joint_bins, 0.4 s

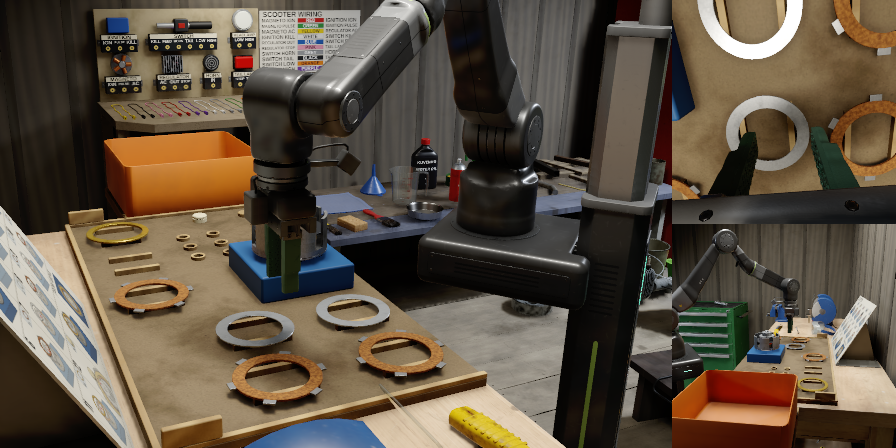R joints -83 48 68 0 65 33, 195 577 983, 1 -1 -100, -77 63 -1, 45. Torso joints 500. Base. Camera -251 1359 1357, 41 -86 -32, -90 -43 2

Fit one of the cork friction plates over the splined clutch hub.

113 163 73 128 149 142 104 128 128 128 128
